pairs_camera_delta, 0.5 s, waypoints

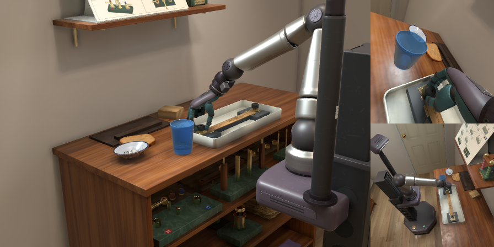R 57 12 1708, 3 94 33, -100 0 9, 21, tips 14 29 124, 24 65 125, 6 64 125, -10 41 58, -22 41 52. Base. Camera 642, -3 -94 -34

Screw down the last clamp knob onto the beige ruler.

position x=+0 y=+0 z=-1 rotation rx=+1.3 ry=+35.8 rz=+13.0 grip=-15 thumb thumb_x=+4 thumb_y=+16 thumb_z=-5 index index_x=-2 index_y=-9 index_z=-2 middle middle_x=+0 middle_y=-7 middle_z=-2 ring ring_x=+0 ring_y=+0 ring_z=-1 little little_x=+0 little_y=+0 little_z=+0 | base forward=+0 left=+0 turn_left=+0.0
